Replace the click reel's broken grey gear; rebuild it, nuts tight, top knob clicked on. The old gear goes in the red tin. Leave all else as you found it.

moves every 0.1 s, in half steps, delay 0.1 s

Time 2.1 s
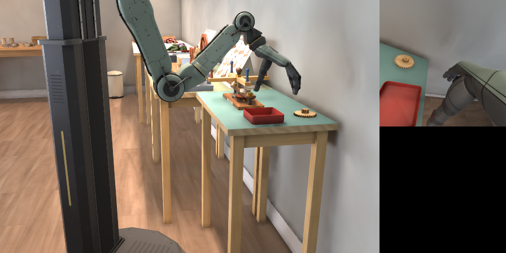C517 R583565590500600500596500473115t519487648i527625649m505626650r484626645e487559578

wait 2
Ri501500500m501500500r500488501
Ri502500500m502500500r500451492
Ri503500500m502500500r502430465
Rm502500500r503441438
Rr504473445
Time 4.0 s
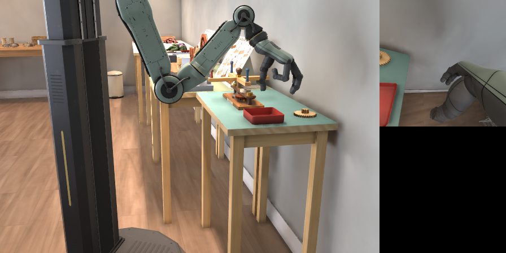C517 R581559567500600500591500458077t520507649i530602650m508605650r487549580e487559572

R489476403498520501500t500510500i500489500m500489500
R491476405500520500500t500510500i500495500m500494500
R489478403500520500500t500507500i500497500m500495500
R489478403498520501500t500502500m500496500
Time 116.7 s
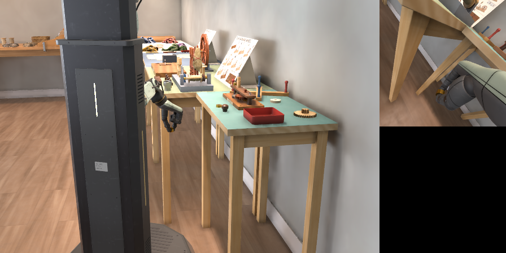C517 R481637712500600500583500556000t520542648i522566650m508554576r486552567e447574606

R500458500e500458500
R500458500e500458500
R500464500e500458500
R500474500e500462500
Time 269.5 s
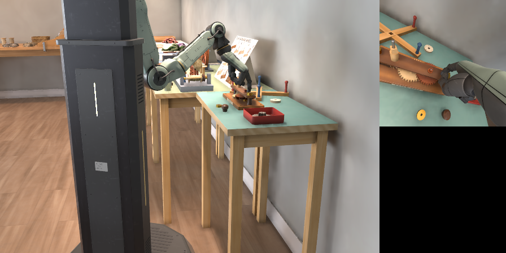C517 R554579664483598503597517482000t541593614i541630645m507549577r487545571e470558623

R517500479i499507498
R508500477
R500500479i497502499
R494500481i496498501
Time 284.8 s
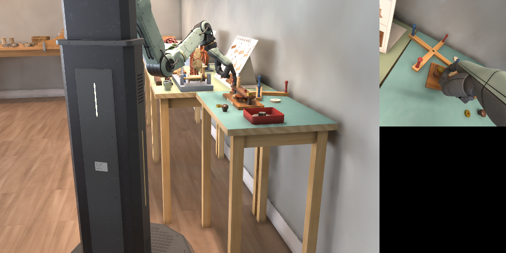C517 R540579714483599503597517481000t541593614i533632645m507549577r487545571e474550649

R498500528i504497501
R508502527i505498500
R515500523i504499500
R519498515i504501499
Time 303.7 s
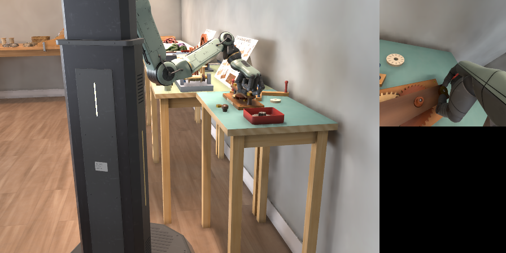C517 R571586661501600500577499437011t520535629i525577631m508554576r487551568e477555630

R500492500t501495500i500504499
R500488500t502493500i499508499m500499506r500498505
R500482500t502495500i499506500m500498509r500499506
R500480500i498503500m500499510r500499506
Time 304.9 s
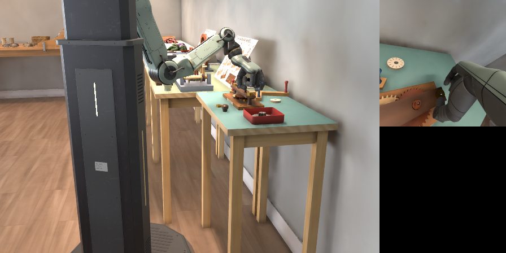C517 R573581662500600500580499440028t522524629i522589631m508553589r487549580e479554631

R542490530500472500500
R547492532500468500500
R547492534502468499500
R547498534502468499500
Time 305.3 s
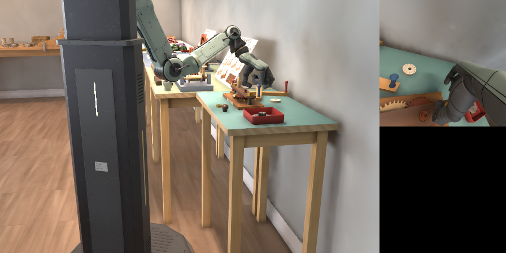C517 R581580668500600499590500456032t521521632i522591633m508553589r487549580e484552633

R549504534502468499500
R552512535502466499500
R552518537502464499500
R553522539501464498500
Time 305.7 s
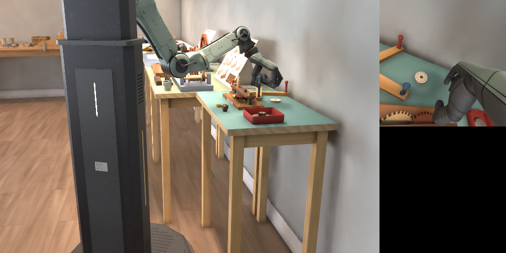C517 R592581676499600500598501481032t521521632i522591633m508553589r487549580e491548635

R552522537501466498500
R549520534502468499500
R544518531502470499500
R533512522501478498500
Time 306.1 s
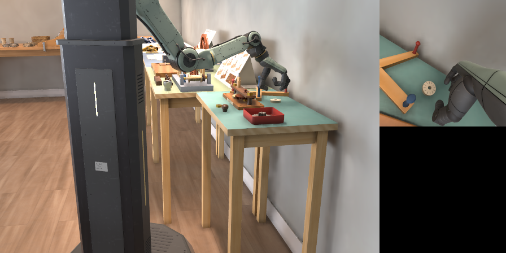C517 R605587685498600499600502509032t521521632i522591633m508553589r487549580e501541638

R518506513503488497500
R508504506503494497500
R503502503502496499500
hold
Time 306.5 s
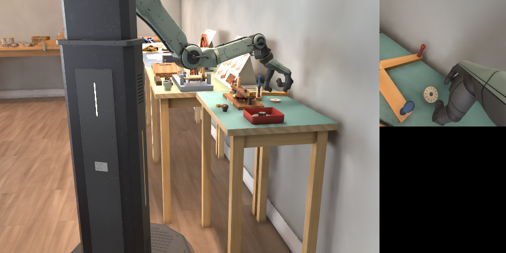C517 R607588687499600500599501516032t521521632i522591633m508553589r487549580e503540638

hold
hold
R499514504499500498500
R497530511
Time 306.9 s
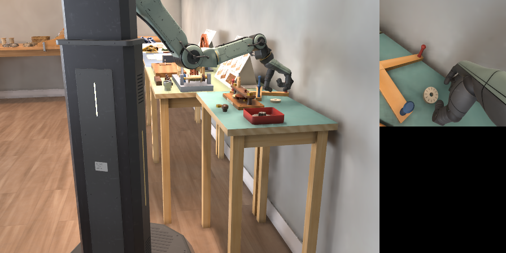C517 R608588687500600500599500516032t521521632i522591633m508553589r487549580e503540638

R496544516
R496550516
R496544509
R499530502
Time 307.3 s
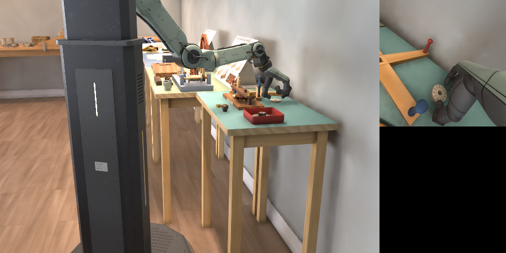C517 R607599690500600500599500516032t521521632i522591633m508553589r487549580e503540639

R500514500
hold
hold
R500502500t500502497i500499497
R500504500t501506497i501495497
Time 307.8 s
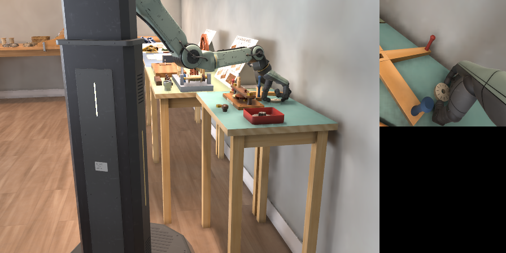C517 R607601690500600500599500516032t521521632i522591633m508553589r487549580e503540639

hold
R500502500t500500501i500501500
Rt500500501i500499500m500500499r500500499
R500502500t499502500i500497499m500500496r500500496
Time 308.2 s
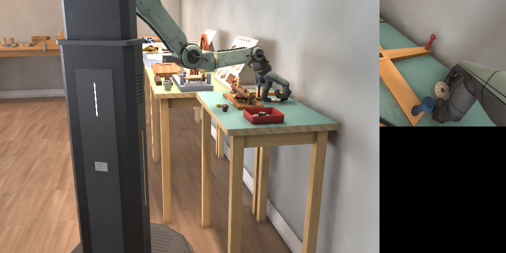C517 R607601691500600500599500516028t522524630i522589630m508553589r487549580e503540639

hold
Rt501505498i501495499m500500496r500500496
Rt501505498i501495499m500500496r500500497
Rm500500496r500500497
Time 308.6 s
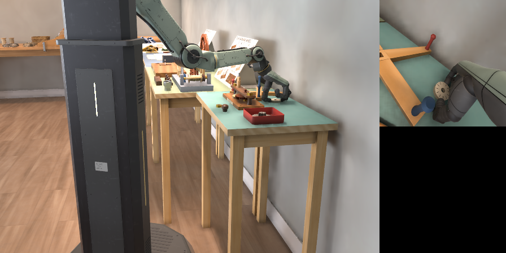C517 R607602691500600500599500516026t522525629i522587630m508553584r487549575e503540639

Rm500500496r500500497
Rm500500496r500501497
Rr500501497
Rm500500497r500501497
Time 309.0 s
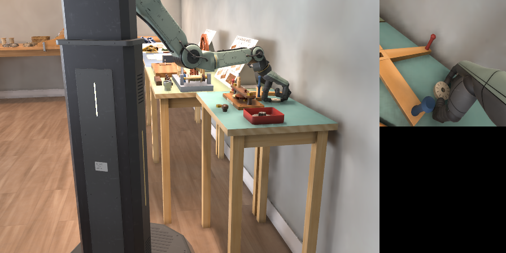C517 R607602690500600500599500516025t522526629i522587630m508553579r487549571e503540639

hold
Rm500501498r500501498
hold
hold
R500498500
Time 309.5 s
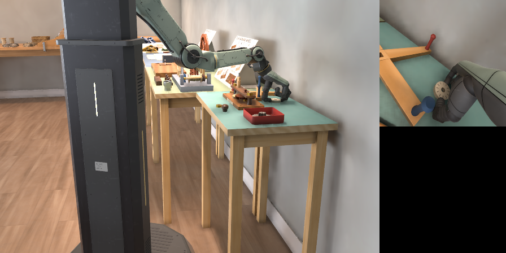C517 R607602690500600500599500516026t522526629i522587630m508554576r487551568e503540639

R500496500
R500492500
R498488499
R493480498
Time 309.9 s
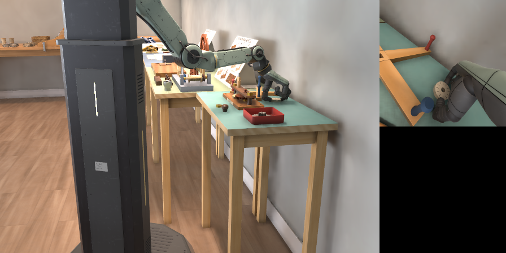C517 R607600690500600500599500516026t522526629i522587630m508554576r487551568e502540639

R488472495
R470464490
R452456485
R441450482
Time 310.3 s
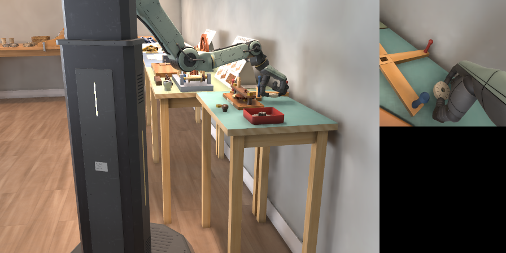C517 R601592688501600500599499516026t522526629i522587630m508554576r487551568e497545636

R438452480
R441458482
R447464484
R456476486
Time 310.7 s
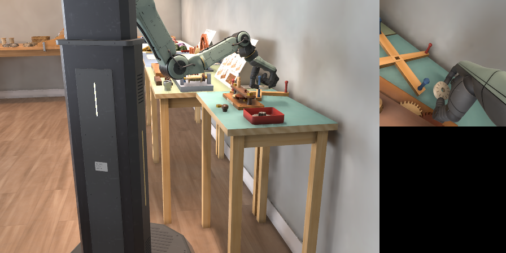C517 R588582684501600501599499516026t522526629i522587630m508554576r487551568e487551632

R459486487
R447490484
R438492478
R438496478
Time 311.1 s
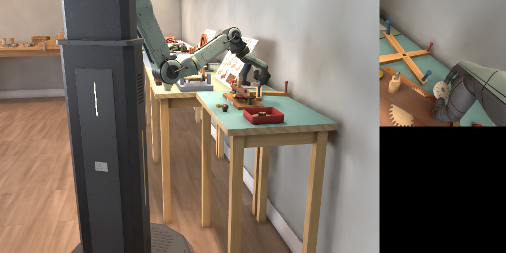C517 R576580680501600500599499516026t522526629i522587630m508554576r487551568e479555628

R449502483
R471510492
R489514497
R498512499
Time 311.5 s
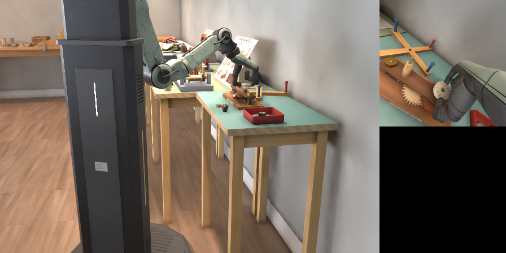C517 R569581678501600500599499516026t522526629i522587630m508554576r487551568e473557625

R498506501
R498502501
hold
hold
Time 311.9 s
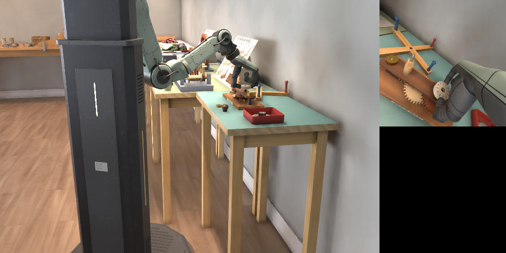C517 R569582678500600500599500516026t522526629i522587630m508554576r487551568e473557625

hold
R501502498499500502500
R503502497498500507500
R505502496498500507500
R505502496498500507500
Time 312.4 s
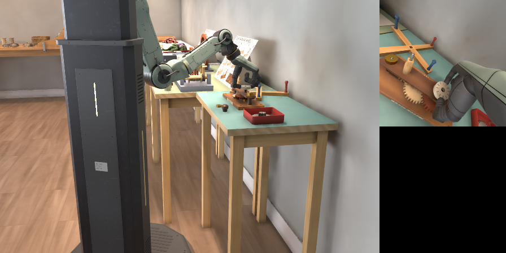C517 R569583677498600499599502516026t522526629i522587630m508554576r487551568e474557625

R503502497498500513500
R504502499497500518500
R502504501498500513500
hold
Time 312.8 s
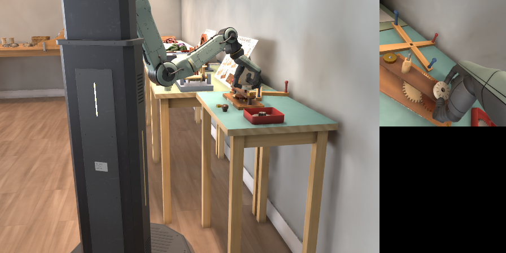C517 R569583677488599497598512516026t522526629i522587630m508554576r487551568e479555628

R498502499
R496500499
R496502499
R496502499501500498500
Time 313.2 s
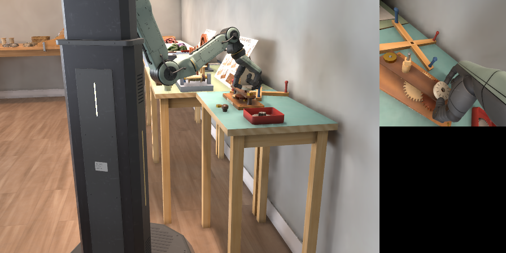C517 R569584677486599497598514516026t522526629i522587630m508554576r487551568e480555628

R496502499502500491500t500503500i501494498r500501499
R496502499503500482500
R498500501504500478500
R498500501504500478500
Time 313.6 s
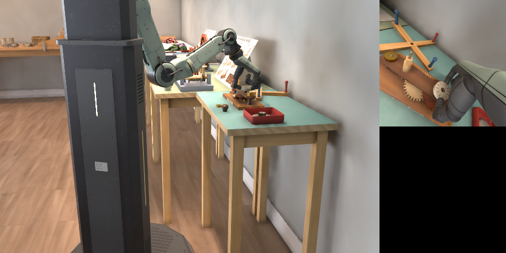C517 R569584677495600499599505516026t522525629i523587630m508554576r487552567e473557625

R500502500
R500504500501500496500
hold
hold
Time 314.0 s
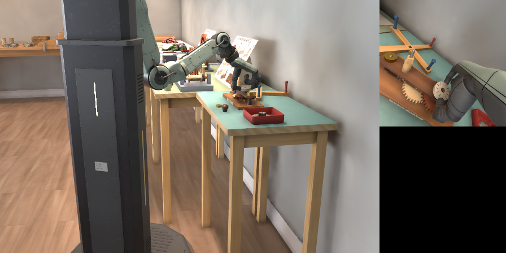C517 R569585677503600500599497516026t522525629i523587630m508554576r487552567e470558623

hold
R500502500
R502508499
R502510499
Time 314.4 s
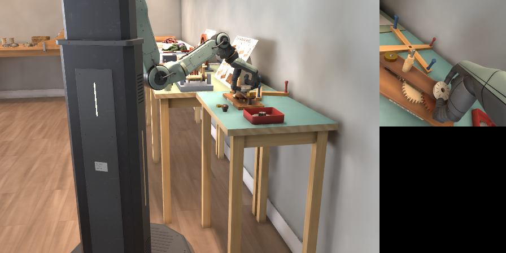C517 R569585677503600500599497516026t522525629i523587630m508554576r487552567e470558623

R500506500
hold
hold
R500502500t500502499i500497499
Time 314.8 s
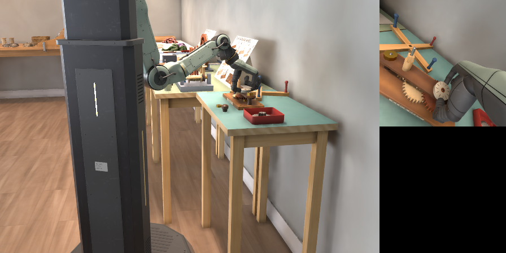C517 R569586677503600500599497516026t522525629i523587630m508554576r487552567e470558623

Rt500501500i500499500
Rt500499500i500501500
hold
Rt500498500i500501500
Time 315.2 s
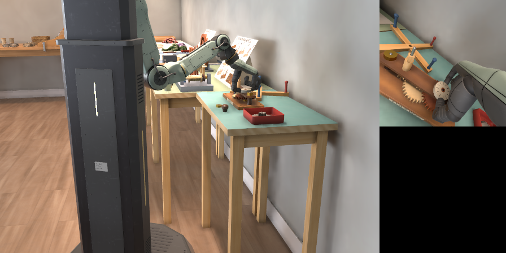C517 R569586677503600500599497516027t522524629i522588630m508554576r487552567e470558623

Rt500498500i500501500
Rt498496503i499503504
Rt499497503
Ri499502502m500499505r500498505
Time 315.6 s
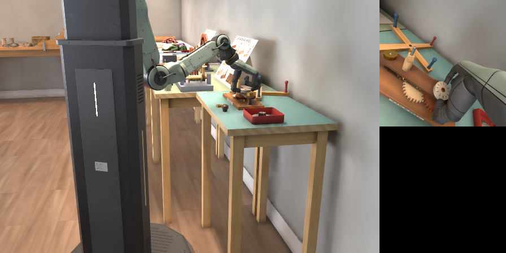C517 R569586677503600500599497516031t522522630i522590631m508554576r487552567e470558623

Rm500498509r500498506
R500498500m500498509r500499506
Rm500500507r500499507
R500496500m500501505r500499506
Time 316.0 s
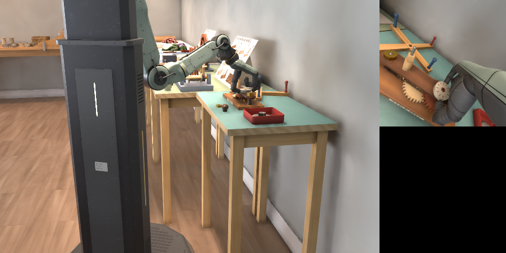C517 R569586677503600500599497516032t521520632i521592633m508552585r487550573e470558623

R500496500i500500501r500499505
R500496500
R500494500
R500490500
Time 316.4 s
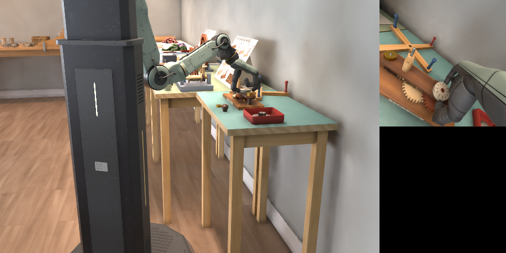C517 R569586677503600500599497516033t521520632i521592634m508553589r487549579e470558623

R498484501t500501500
R500484500501500502500
R500486500499500504500
R500492500500500506500
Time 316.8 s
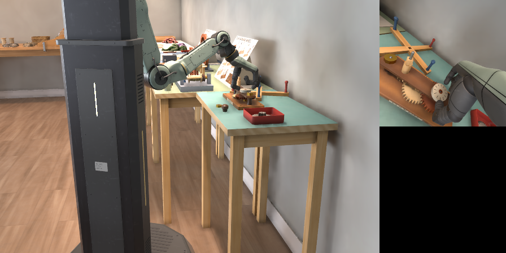C517 R569582677503600500599497516032t521521632i521592634m508553589r487549579e472558624

hold
hold
R500498500
hold
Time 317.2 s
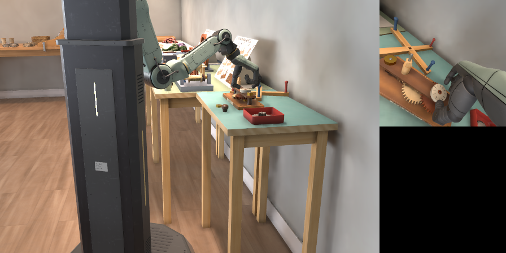C517 R569582677500600500599500516032t521521632i521592634m508553589r487549579e473557625

Rt500499501i500501501m500500501
Rt501495507i501508509m499500512
Rt503483514i503520515m498514538
Rt500474514i507527513m498539553
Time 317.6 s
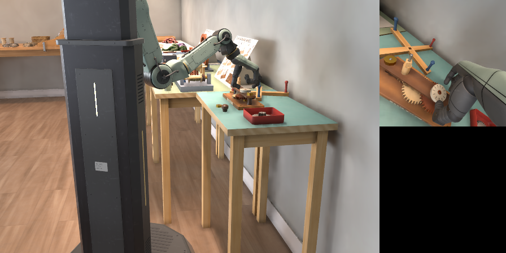C517 R569581677500600500599500516038t522517637i521598640m508552597r487549579e473557625

Rt499475508i506520506m501566544
Rt499484502i506508501m502551521
Rt498494499i504505499m502532503
Rt498497499m501515500
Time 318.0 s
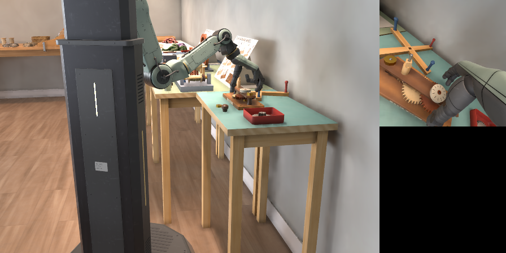C517 R569581677500600500599500516107t522490648i528622650m507611650r487549579e473557625

hold
hold
hold
hold
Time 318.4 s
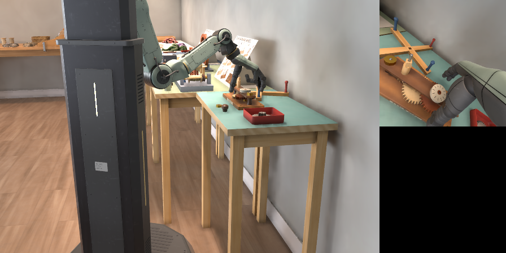C517 R569581677500600500599500516115t520487647i531626649m508626650r487549579e473557625

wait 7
R500484500t500509501i500493501m500496500
R503470503500498500500t500512501i500490501m500493500
R508470512500496500500t500513501i500488500m500490500
R511476524498494501500t500511500i500490500m500490500
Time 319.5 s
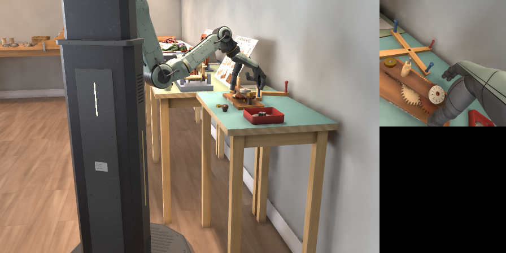C517 R569578677500600500599499517106t520495648i531619650m508622650r487549579e474557625

R520480542498490501500t500511500i500490500m500489500
R529482558500488500500t500507500i500490500m500489500
R539478576500484500500t500507500i500495500m500489500
R544474587500480500500i500495500m500495500
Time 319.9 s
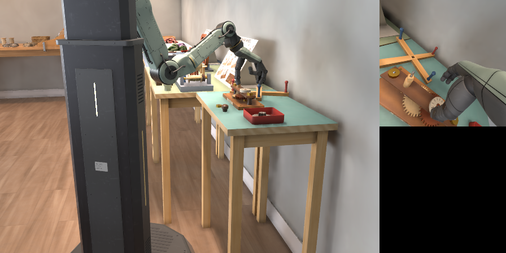C517 R575573688500600499597500525078t520508649i531604650m508607650r487549579e484551634

R545472589502478499500m500495500
R543474585502480499500t500502500m500499500
R538480572502484499500t500506500i500496500m500496500r500500497
R529488558502486499500t499500500i500499500m500499500r500500501
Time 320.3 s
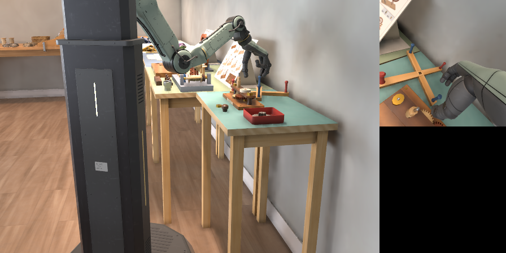C517 R583568705499600499593501538070t520512649i531600650m508601650r487549579e494544643

R522502546501488498500m500499500r500500501
R519516538501490498500
R521536544502490499500t500499500
R525550551502488499500
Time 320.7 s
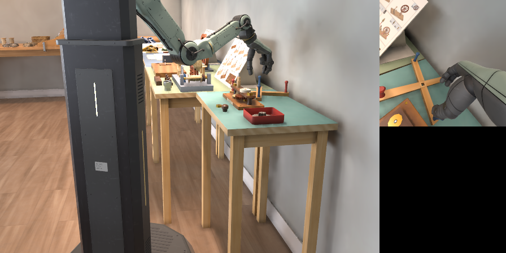C517 R590569717500600499588501547068t519513649i531599650m508600650r487549580e501536650

R528556552502488499500
R527550549501490498500
R518536534503492497500
R510522520
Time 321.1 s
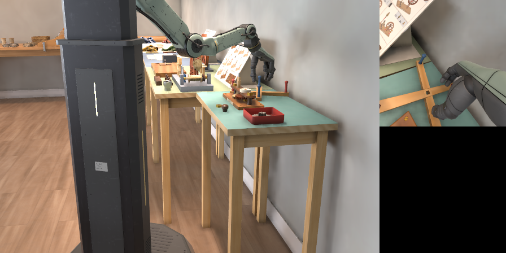C517 R595580729499600498584502555068t519512649i531599650m508600650r487549580e506528655

R505512509501498498500
R501506504
R501504502
R501502502
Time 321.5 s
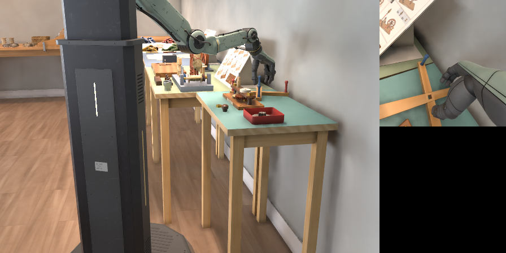C517 R596582730500600499583501556068t519512649i531599650m508600650r487549580e507527656

hold
hold
R497514503
R492532509
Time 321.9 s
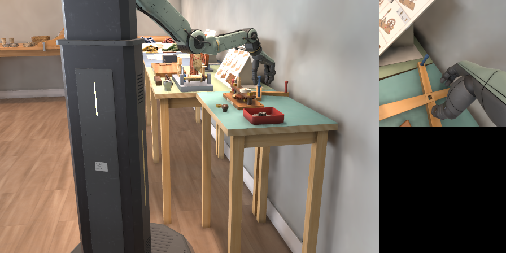C517 R596584731500600499583500556068t519512649i531599650m508600650r487549580e507527656

R491548511502500501500
R493552510
R495544506
R499530502
